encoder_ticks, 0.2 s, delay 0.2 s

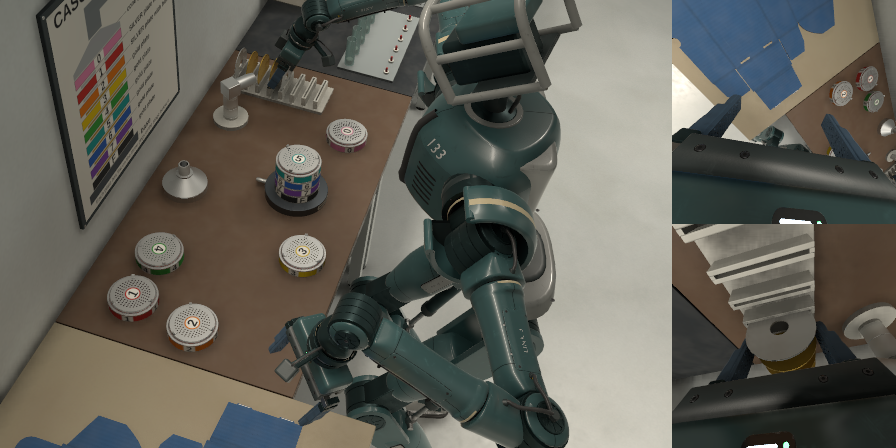R joints 102 91 -122 99 -105 50 -150, 423 -539 814, 38 -10 -92, 27 96 1, 79. L joints 121 106 -95 123 -86 93 -132, 335 447 1014, 36 -8 -93, 45 -86 25, 110. Torso joints 337. Base. Camera 344 1127 2141, -4 -67 -74, -100 -3 9
3212,3089,665,3176,854,2619,336,79,3423,3248,964,3444,1072,3108,548,110,337,0,0,2048

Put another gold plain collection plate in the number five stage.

3220,3097,681,3184,857,2642,330,72,3423,3249,964,3444,1072,3108,547,110,337,0,0,2048
